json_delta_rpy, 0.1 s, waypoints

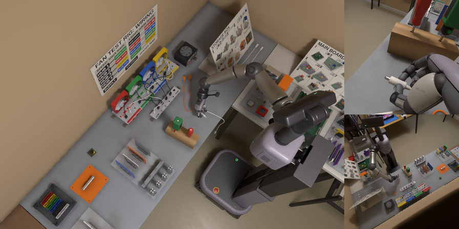R 429 -47 853, -53 6 -85, 12 99 0, 0, tips 14 32 90, 15 50 92, 6 38 52, -8 37 46. Base. Camera 265 605 2443, 18 -32 -93, -80 -60 5

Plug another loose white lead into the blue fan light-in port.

{"arm": {"position": {"x": 1.1, "y": -5.1, "z": 101.4}, "rotation": {"roll": -1.2, "pitch": -13.2, "yaw": 1.2}, "thumb": {"thumb_x": 5.1, "thumb_y": 23.1, "thumb_z": -18.6}, "index": {"index_x": 7.1, "index_y": -27.0, "index_z": -24.0}, "middle": {"middle_x": 0.0, "middle_y": 0.2, "middle_z": -0.1}, "ring": {"ring_x": 0.0, "ring_y": -0.7, "ring_z": 0.6}}, "base": {"forward": -0.2, "left": 0.1, "turn_left": 0.0}}
